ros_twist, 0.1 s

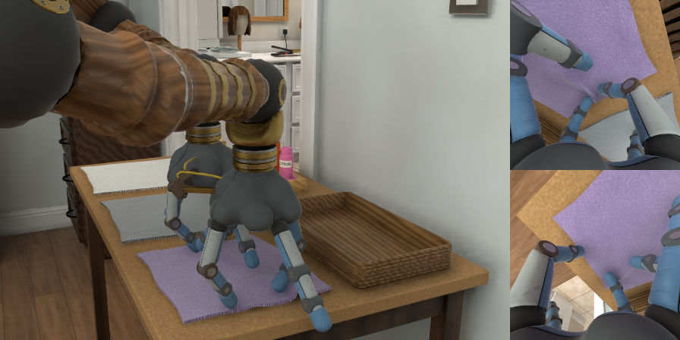R 464 -306 26, 0 0 -100, 98 18 0, 63, tips 0 -40 179, 146 0 158, 0 42 180, -144 0 159. L 466 -96 19, 0 0 -100, -98 -18 0, 20, tips 0 20 177, 143 0 160, 0 -19 177, -141 0 162. Base. Camera 162 -975 408, 40 88 -27, 91 -41 0

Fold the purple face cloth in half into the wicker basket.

right_twist: {linear: {x: 0.000, y: 0.000, z: 0.000}, angular: {x: 0.00, y: 0.00, z: 0.00}}
right_gripper: {position: 0.068}
right_thumb: {thumb_x: 0.000, thumb_y: 0.000, thumb_z: 0.000}
right_index: {index_x: 0.000, index_y: 0.000, index_z: 0.000}
right_middle: {middle_x: 0.000, middle_y: 0.000, middle_z: 0.000}
right_ring: {ring_x: 0.000, ring_y: 0.000, ring_z: 0.000}
left_twist: {linear: {x: 0.000, y: 0.000, z: 0.000}, angular: {x: 0.00, y: 0.00, z: 0.00}}
left_gripper: {position: 0.025}
left_thumb: {thumb_x: 0.000, thumb_y: 0.000, thumb_z: 0.000}
left_index: {index_x: 0.000, index_y: 0.000, index_z: 0.000}
left_middle: {middle_x: 0.000, middle_y: 0.000, middle_z: 0.000}
left_ring: {ring_x: 0.000, ring_y: 0.000, ring_z: 0.000}
cmd_vel: {linear: {x: 0.000, y: 0.000}, angular: {z: 0.00}}
